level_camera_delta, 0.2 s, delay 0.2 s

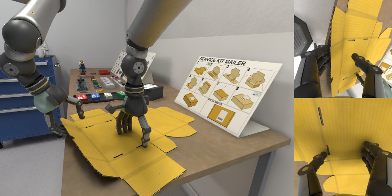R -34 290 481, 1 100 1, -65 0 76, 91, tips 0 -53 145, 23 60 147, 0 56 147, -23 60 147. L -250 257 506, 38 87 32, 66 -50 56, 47, tips 0 32 145, 23 -33 147, 0 -33 147, -23 -35 146. Base. Camera 310, 1 31 95, 100 -3 0

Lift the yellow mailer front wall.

R501516494499500500513t500492500i500500500m500504500r500500500 L497505498507501493494t500492500i500501500m500499500r500501500 B500500500
